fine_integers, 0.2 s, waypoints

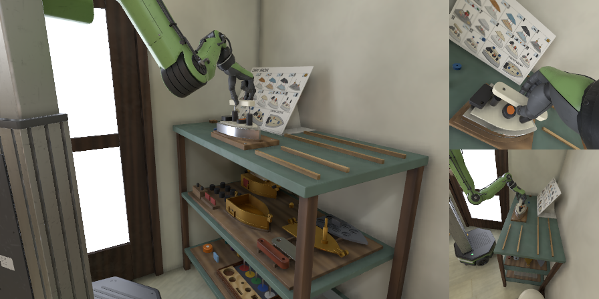R 482 -355 947, 6 -6 -100, 78 -63 8, 23, tips 16 27 124, 24 65 125, 6 65 125, -10 43 55. Base. Camera -531 -692 1050, 90 36 -26, 37 -93 -1
48151,-35469,94681,27673,13222,403,2296,1552,2731,12420,2359,6535,12534,583,6519,12510,-1013,4341,5527,0,0,0

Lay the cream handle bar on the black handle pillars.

48153,-35487,93820,27743,13243,448,846,1718,4420,11922,2245,5694,12253,590,5727,12225,-1011,4345,5520,1,0,-2
